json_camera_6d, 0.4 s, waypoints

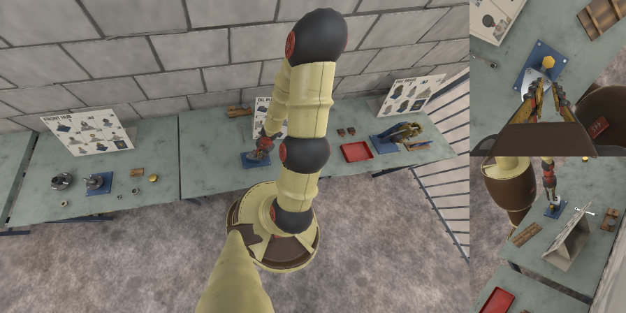R 162 -5 973, 1 38 92, 68 67 -28, 20. Base. Camera 1022, 0 -38 -93
{"arm": {"position": [0.162, -0.005, 0.973], "rotation": [0.729, -0.635, 0.255, 0.684, 0.672, -0.283], "gripper": 0.020}, "base": [0.000, 0.000, 0.000]}

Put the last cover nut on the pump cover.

{"arm": {"position": [0.190, -0.019, 0.959], "rotation": [0.704, -0.661, 0.259, 0.710, 0.647, -0.277], "gripper": 0.060}, "base": [0.000, 0.000, 0.000]}
